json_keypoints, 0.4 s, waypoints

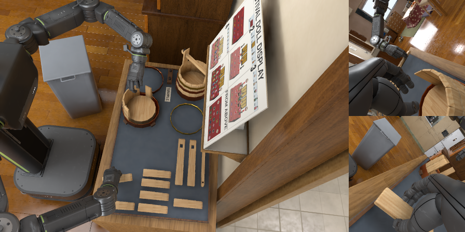R 471 -227 65, 11 14 -98, -22 97 12, 26, tips 13 20 104, 20 58 105, 6 59 105, -8 34 50, -18 34 45. L 513 150 179, 14 -22 -96, 27 95 -18, 21, tips 12 -22 104, 20 -56 106, 5 -55 106, -8 -34 55, -18 -32 49. Base. Camera 669 -495 1183, 2 46 -89, 99 8 6
{"right": {"points": [458.1, -244.2, 183.5, 476.4, -249.3, 62.8, 466.1, -204.6, 68.2], "thumb": [12.8, 19.6, 104.3], "index": [19.8, 58.4, 105.4], "middle": [5.5, 58.5, 104.9], "ring": [-8.0, 34.0, 50.3], "little": [-17.7, 33.7, 45.2]}, "left": {"points": [496.0, 177.2, 294.3, 518.1, 169.4, 174.9, 507.1, 131.0, 182.3], "thumb": [12.3, -22.5, 104.0], "index": [20.0, -56.1, 105.5], "middle": [5.2, -55.5, 105.6], "ring": [-8.4, -33.5, 55.2], "little": [-18.0, -32.0, 48.9]}, "base": [0.0, 0.0, 0.000]}

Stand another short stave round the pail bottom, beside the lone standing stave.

{"right": {"points": [396.9, -198.8, 207.3, 433.1, -151.7, 101.9, 412.2, -129.2, 109.5], "thumb": [13.9, 31.3, 101.7], "index": [19.1, 52.0, 104.1], "middle": [5.3, 53.1, 103.2], "ring": [-8.0, 34.5, 48.0], "little": [-17.8, 34.6, 43.3]}, "left": {"points": [466.6, 138.1, 322.5, 455.9, 114.0, 203.7, 448.0, 77.0, 219.0], "thumb": [12.3, -22.0, 104.2], "index": [19.6, -56.2, 105.3], "middle": [5.2, -55.9, 105.1], "ring": [-8.6, -33.7, 54.7], "little": [-18.1, -33.1, 50.1]}, "base": [-0.1, 0.0, 0.000]}
